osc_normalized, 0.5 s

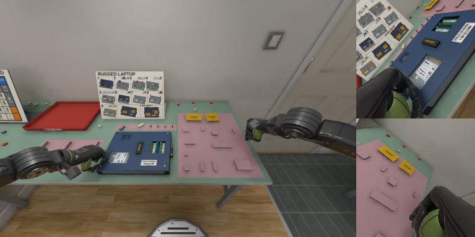R 430 -303 909, -1 0 -100, 100 -1 -1, 0, tips 21 44 80, 17 46 124, 6 43 75, -10 41 66, -23 39 59. L 352 336 825, -1 0 -100, -94 34 1, 0, tips 17 -35 106, 19 -54 109, 6 -44 68, -10 -41 61, -21 -40 55. Base. Head 0 42. Camera 104 0 1320, 74 0 -67, 0 -100 0

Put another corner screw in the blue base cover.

[0.000, 0.000, 0.000, 0.000, 0.000, 0.000, 1.00, 0.000, 0.000, 0.000, 0.000, 0.000, 0.000, 0.000, 0.000, 0.000, 0.000, 0.000, 0.000, 0.000, 0.000, 0.000, -0.012, 0.002, 0.003, 0.000, 0.000, 0.000, 0.99, 0.000, 0.000, 0.000, 0.000, 0.000, 0.000, 0.000, 0.000, 0.000, 0.000, 0.000, 0.000, 0.000, 0.000, 0.000, 0.000, 0.000, 0.000, 0.000, 0.000]
